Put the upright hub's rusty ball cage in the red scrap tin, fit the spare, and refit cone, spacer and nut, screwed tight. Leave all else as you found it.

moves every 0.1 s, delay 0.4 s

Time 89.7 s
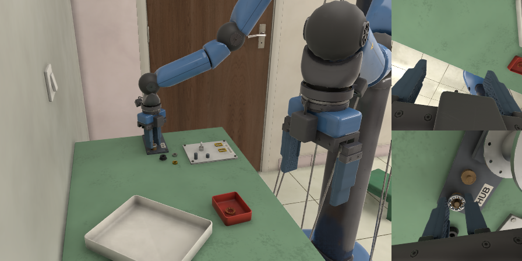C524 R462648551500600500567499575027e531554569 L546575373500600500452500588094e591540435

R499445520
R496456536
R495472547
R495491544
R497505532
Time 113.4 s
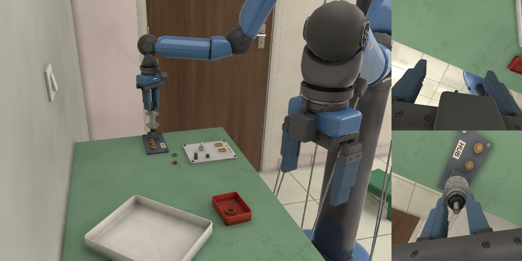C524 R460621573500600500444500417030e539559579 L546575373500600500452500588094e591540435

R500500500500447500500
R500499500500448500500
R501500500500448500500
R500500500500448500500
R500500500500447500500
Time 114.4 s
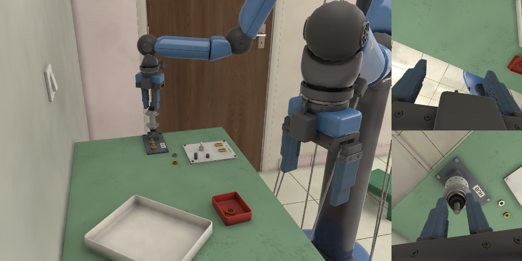C524 R460621573500600500598500483030e539559579 L546575373500600500452500588094e591540435

R500500500500448500500
R500500500500448500500
R500500501500451500500
R500499501500469500500
hold
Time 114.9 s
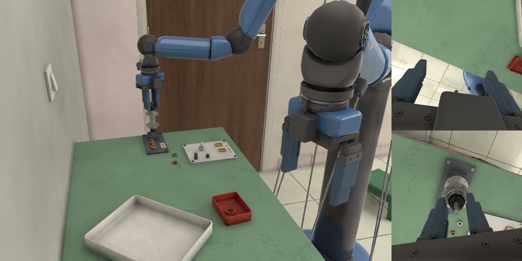C524 R460620573500600500568500573030e539559579 L546575373500600500452500588094e591540435

R501500500
R501500500500500500469
hold
hold
hold
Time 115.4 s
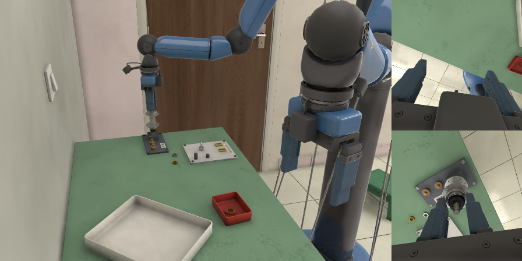C524 R459620573500600500508500600030e539559579 L546575373500600500452500588094e591540435

hold
hold
R500500500500504500500
R500500500500522500500
R500500500500542500500
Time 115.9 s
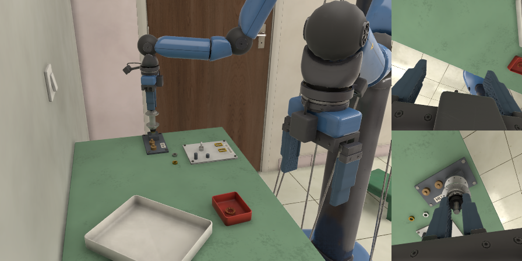C524 R460620573500600500508500600020e539559579 L546575373500600500452500588094e591540435

R500500500500551500500
R500500500500552500500
R500500500500552500500
R500500501500553500500
R500500501500553500500
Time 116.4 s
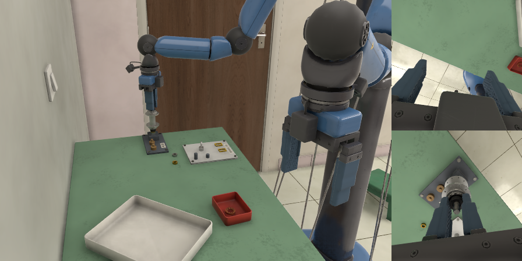C524 R460621573500600500540500592020e539559579 L546575373500600500452500588094e591540435

R500500501500553500500
R500500500500553500500
R500500500500553500500
R500500500500552500500
R500500501500552500500
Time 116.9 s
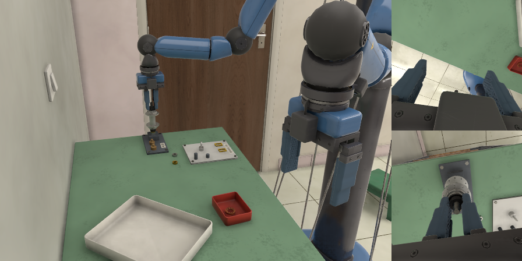C524 R460621573500600500599500517020e539559579 L546575373500600500452500588094e591540435

R500500501500553500500
R500500501500553500500
R501500500500552500500
R501500500500552500500
R501500500500553500500
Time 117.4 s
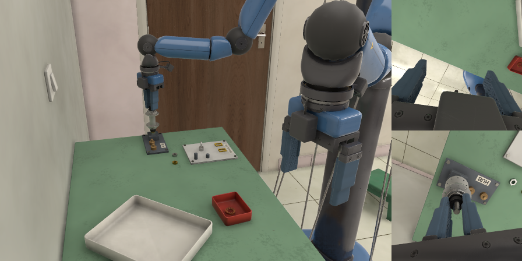C524 R460621573500600500568500427020e539559579 L546575373500600500452500588094e591540435

R501500500500553500500
R501500500500552500500
R501500500500552500500
R500500500500553500500
R500500500500553500500
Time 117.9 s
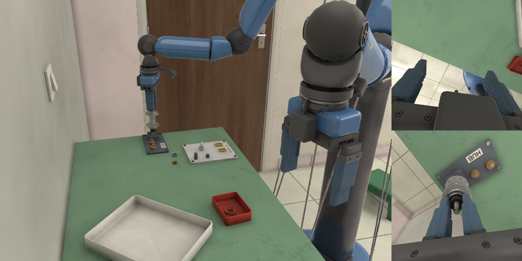C524 R459621573500600500485500401020e540559579 L546575373500600500452500588094e591540435

R500500500500553500500
R500500500500552500500
R500500500500552500500
R500500500500553500500
R500500500500553500500
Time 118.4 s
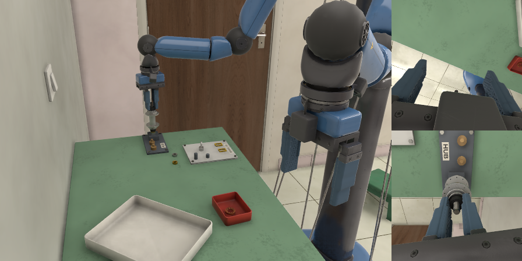C524 R460621573500600500405500468020e539559579 L546575373500600500452500588094e591540435

R500500500500553500500
R500500500500552500500
R500500500500549500500
R500500500500531500500
hold
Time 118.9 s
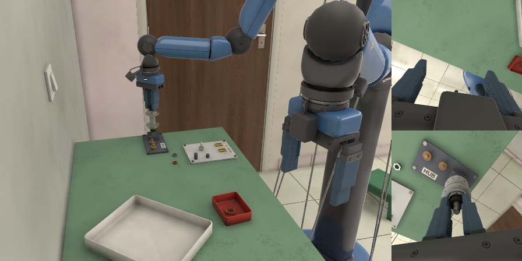C524 R460621573500600500422500562020e539559579 L546575373500600500452500588094e591540435

hold
hold
R500500500500500501510
hold
R500500500500500500500
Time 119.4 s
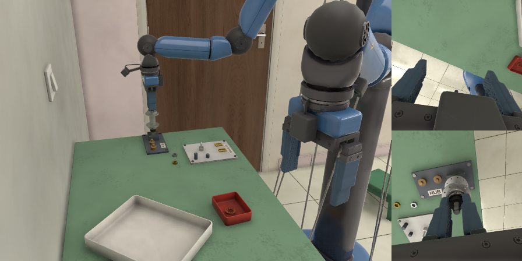C524 R460621573500600500477500597020e539559579 L546575373500600500452500588094e591540435

hold
hold
hold
R500499500500488500500
R500499500500467500500
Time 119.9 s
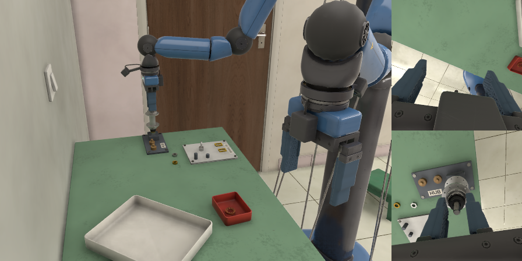C524 R460621573500600500477500597030e539559579 L546575373500600500452500588094e591540435

R500500500500453500500
R500500500500448500500
R500500500500447500500
R500500501500448500500
R501500501500448500500
R501499500500447500500
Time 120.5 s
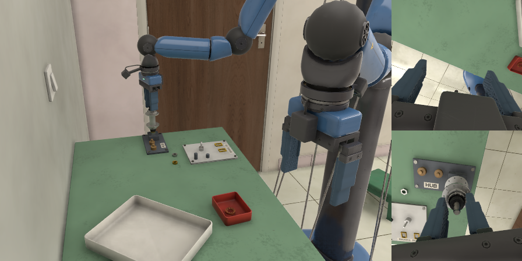C524 R460621573500600500439500579030e539559579 L546575373500600500452500588094e591540435

R500499500500447500500
R500500500500448500500
R500500500500448500500
R500500500500448500500
R500499500500448500500
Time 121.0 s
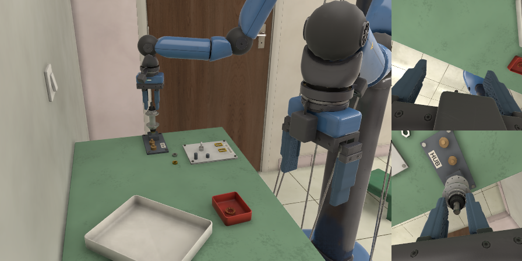C524 R460621573500600500400500502030e540559579 L546575373500600500452500588094e591540435

R500499500500447500500
R500500500500447500500
R500500500500447500500
R500500500500448500500
R500499501500448500500
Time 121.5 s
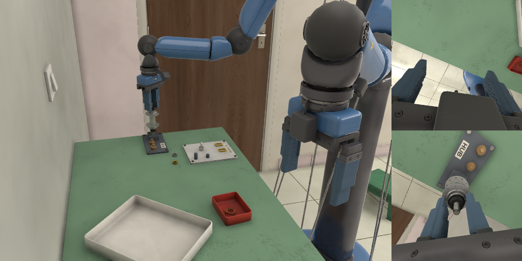C524 R460621573500600500452500413030e540559579 L546575373500600500452500588094e591540435

R501499501500448500500
R501500500500447500500
R500500500500447500500
R500499500500448500500
R500500500501448500500
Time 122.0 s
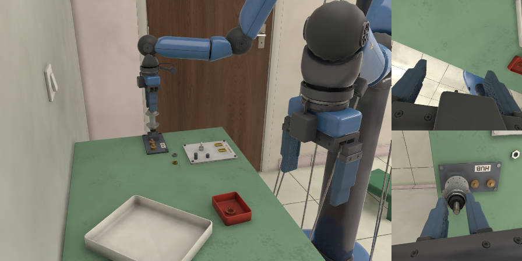C524 R460621573500600500538500407030e539559579 L546575373500600500452500588094e591540435

R500500500500448500500
R500500500500448500500
R501500500500448500500
R501500500500459500500
R500499500500480500500
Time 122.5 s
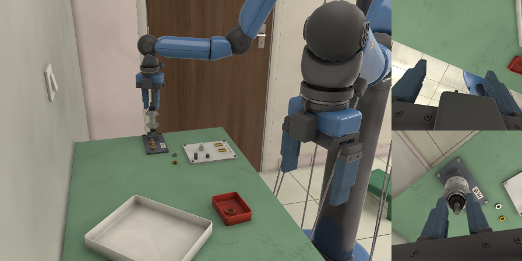C524 R460621573500600500600500491030e539559579 L546575373500600500452500588094e591540435

hold
hold
R500500500500500500470
hold
hold
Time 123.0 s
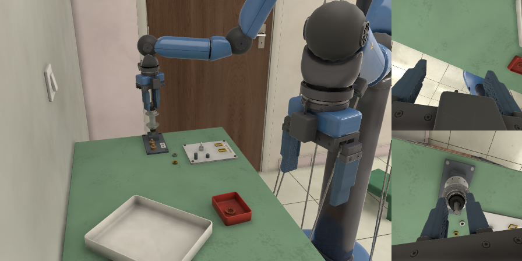C524 R460621573500600500578500562030e539559579 L546575373500600500452500588094e591540435

hold
hold
R500500500
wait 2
R500500500500513501500
R500500500500534501500
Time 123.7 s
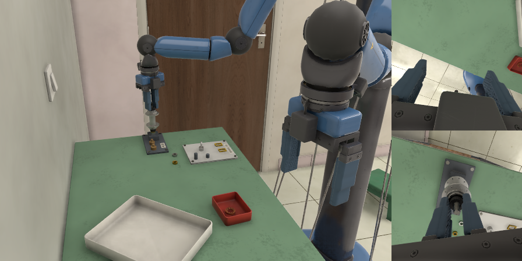C524 R460621573500600500578499563020e539559579 L546575373500600500452500588094e591540435

R500500500500548501500
R500500500500553501500
R500500500500554501500
R500500500500554501500
R500500500500554501500
R500500500500553500500
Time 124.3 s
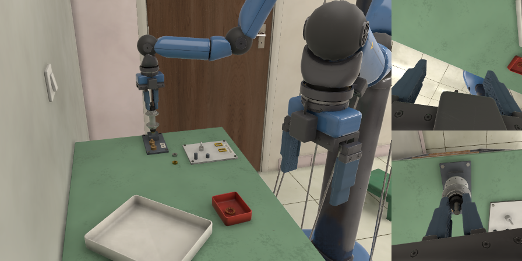C524 R460621573500600500597500524020e539559579 L546575373500600500452500588094e591540435

R500500500500553500500
R500500500501554500500
R500500500501554500500
R500500500500554500500
R500500500500554500500
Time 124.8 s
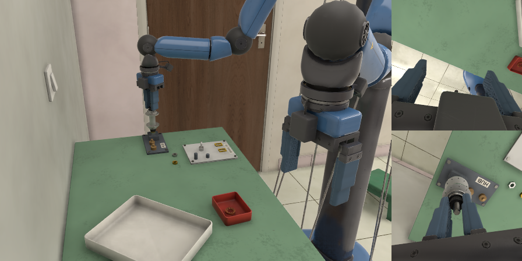C524 R460621573500600499572499430020e539559579 L546575373500600500452500588094e591540435

R500500500501554500500
R500500500500554500500
R500500500500554500500
R500500500500554499500
R500500500500554499500
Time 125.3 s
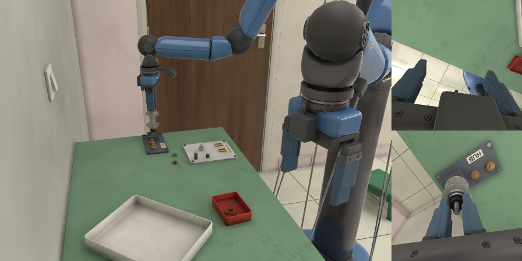C524 R460621573500600499488499401020e540559579 L546575373500600500452500588094e591540435

R500500500500542499500
R500500500500520499500
hold
hold
R500500500500520500500
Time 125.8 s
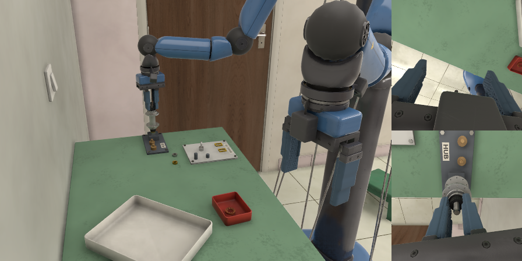C524 R460621573499600500406499467020e540559579 L546575373500600500452500588094e591540435

R500500500500537500500
R500500500500543500500
R500500500500545500500
R500500500500546500500
R500500501500546500500
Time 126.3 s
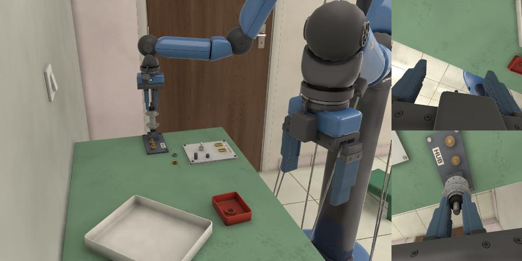C524 R460621573500600500400500494020e540559579 L546575373500600500452500588094e591540435

R500500501500546500500
R501500501500543500500
R500500500500528500500
R500500500500512500500
hold
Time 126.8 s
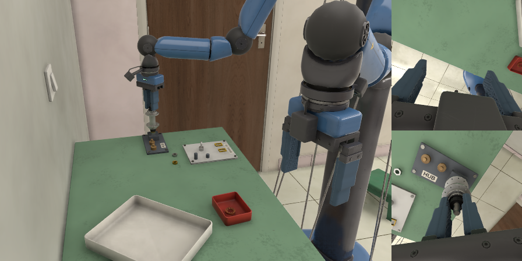C524 R459621573500600500425500566021e539559579 L546575373500600500452500588094e591540435

hold
R500500500500503500512
hold
hold
hold
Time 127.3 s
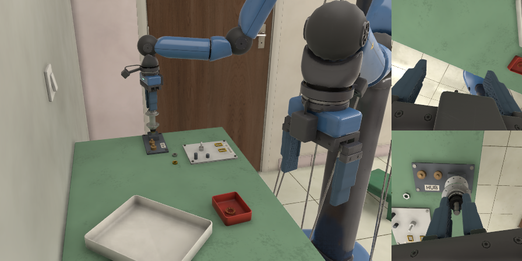C524 R460621573500600500456500590020e539559579 L546575373500600500452500588094e591540435

hold
hold
R501497500
R501484500
R502471498500497500497
R508473484500481500500
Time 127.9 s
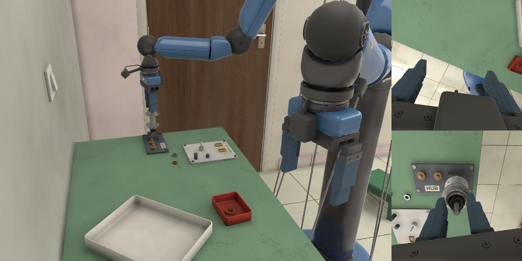C524 R460621573500600500458500591032e539559579 L546575373500600500452500588094e591540435

R516485469500463500500
R521504459500455500500
R523520456500454500500
R522529456500454500500
R521532457499454499500
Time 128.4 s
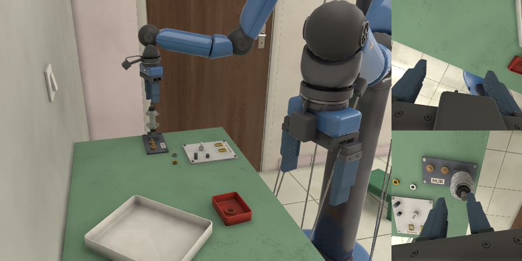C524 R462611569500600500441500581032e541560578 L546575373500600500452500588094e591540435

R521533458499454499500
R521534459499454500500
R520535461499454500500
R518535466500458500500
R512533477500474501500
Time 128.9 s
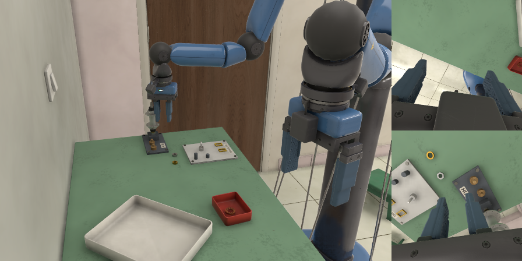C524 R474624545500600500400500506029e549563572 L546575373500600500452500588094e591540435

R505528490
R501516497
hold
R500500501
hold
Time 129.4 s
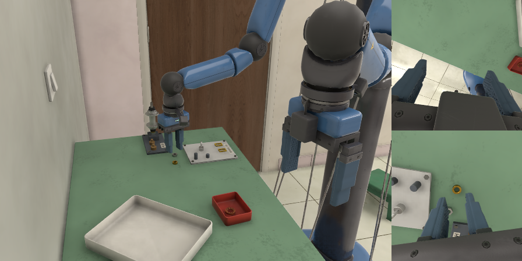C524 R483641528500600501418500443029e550562566 L546575373500600500452500588094e591540435

R501501500
R500509500
R500517501
R500518501
R500514501
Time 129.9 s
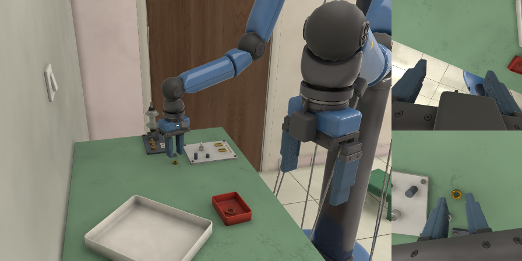C524 R483645528499600500418500443029e549562565 L546575373500600500452500588094e591540435

R500507500
R500502500
hold
R500499500500500500471
hold
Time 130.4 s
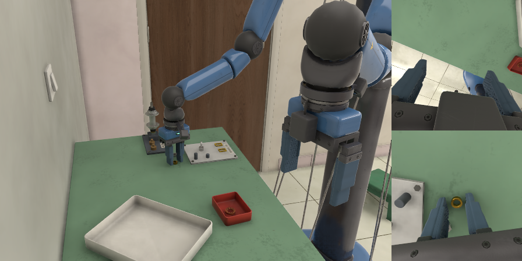C524 R483653528500600500418500443029e546560564 L546575373500600500452500588094e591540435

R500500500
hold
hold
hold
hold
hold
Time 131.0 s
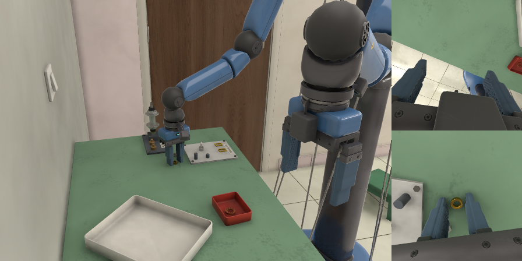C524 R483653528500600500418500443029e546560564 L546575373500600500452500588094e591540435

R500488500500496500500
R499474502500490500500
R495464511500482499500
R490458521500475499500
R486459531500472500500
R482462537500471500500
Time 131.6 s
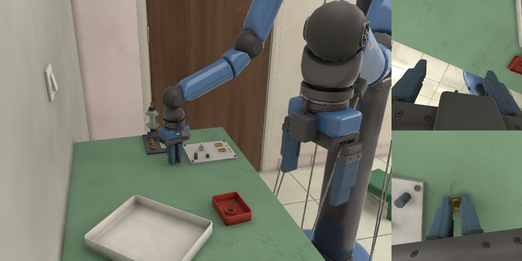C524 R483651528499600500419500441016e547560564 L546575373500600500452500588094e591540435

R480464540500471499500
R479464540501471499500
R479464540501472500500
R480465540501472500500
R479472543500471500500
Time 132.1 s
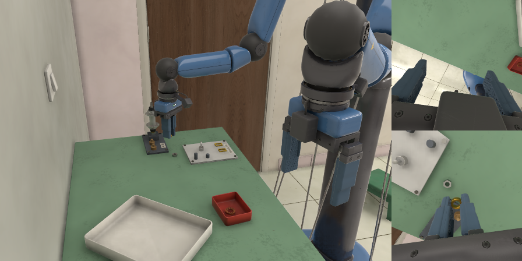C524 R477631540499600499453499412016e550563571 L546575373500600500452500588094e591540435

R478481544500471500500
R482496536501475500500
R488507524501481500500
R494508511500490500500
R498503503500497501500
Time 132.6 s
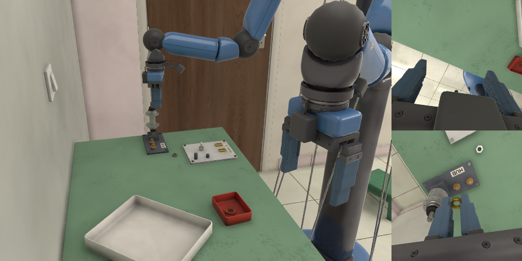C524 R465612562500600499505499400016e544561576 L546575373500600500452500588094e591540435

hold
hold
hold
hold
R500505500
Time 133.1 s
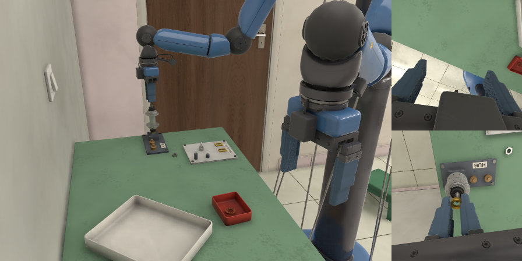C524 R459613574500600500533500406016e539559579 L546575373500600500452500588094e591540435

R500509499
R501506499
hold
hold
hold
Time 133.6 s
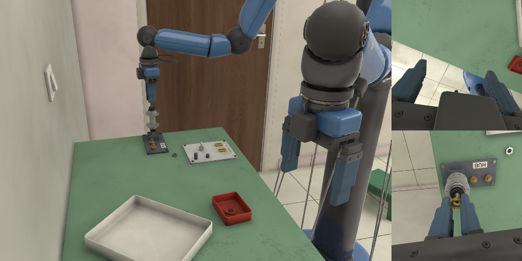C524 R459614574500600500533500406016e539559579 L546575373500600500452500588094e591540435

R500504501
R500508500
R500508500
R500506500
hold
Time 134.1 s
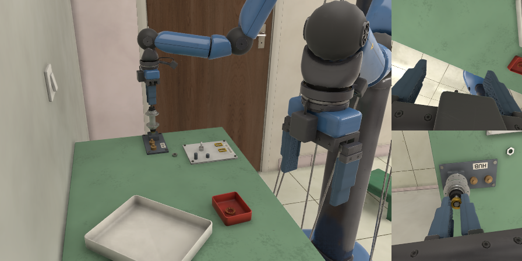C524 R460615573500600500533500406016e540559579 L546575373500600500452500588094e591540435

hold
R500501500500500500513
hold
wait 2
R500500500
hold
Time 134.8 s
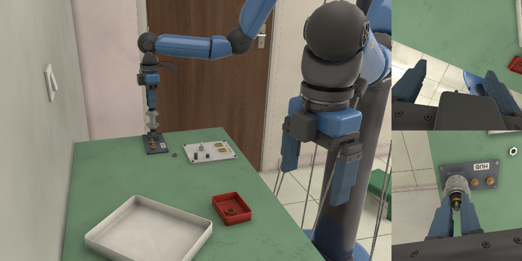C524 R460619573500600500533500406016e539559579 L546575373500600500452500588094e591540435

R501497500
R501488500
R501478499500496500500
R508478488500478500500
R516486477500458500500
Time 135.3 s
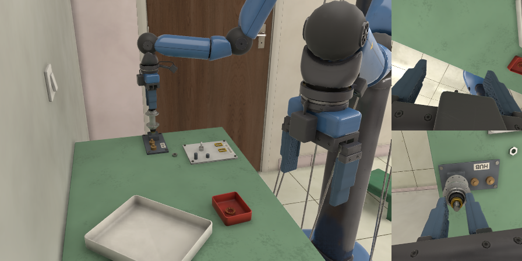C524 R459619573500600500533500406029e539559579 L546575373500600500452500588094e591540435

R521501470500449500500
R523515468500447500500
R522526469500447500500
R520532471500447500500
R520535473500447500500
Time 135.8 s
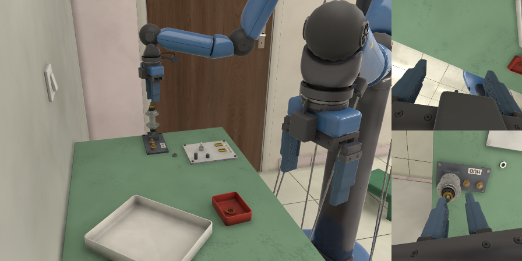C524 R462611570500600500554500416029e542561578 L546575373500600500452500588094e591540435

R519535473500447500500
R518536474500448500500
R516536477500451500500
R512535484499468500500
R507531492499487500500
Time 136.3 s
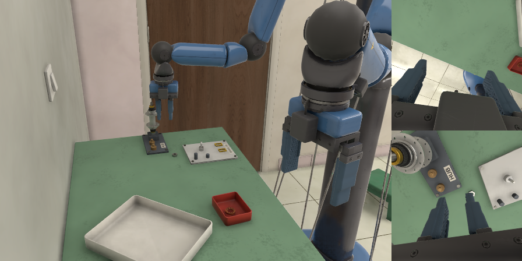C524 R474623553500600500600500500029e551564574 L546575373500600500452500588094e591540435

R502518497
R500505499
hold
hold
R500508500
